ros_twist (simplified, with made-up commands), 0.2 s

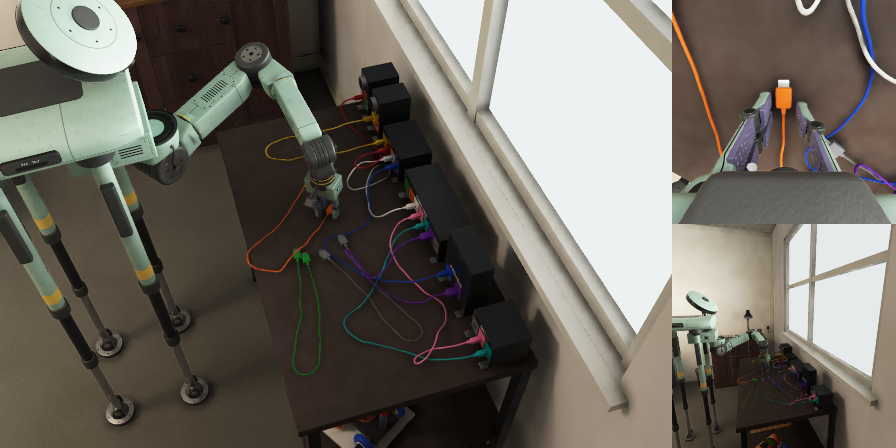R 615 -170 24, 9 8 -99, 69 -72 0, 31. Base. Camera 262 -1377 1483, 19 61 -77, 94 -33 -3

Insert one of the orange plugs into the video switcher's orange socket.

twist: {linear: {x: 0.000, y: 0.000, z: 0.000}, angular: {x: 0.00, y: 0.00, z: 0.00}}
gripper: {position: 0.000}
cmd_vel: {linear: {x: 0.000, y: 0.000}, angular: {z: 0.00}}
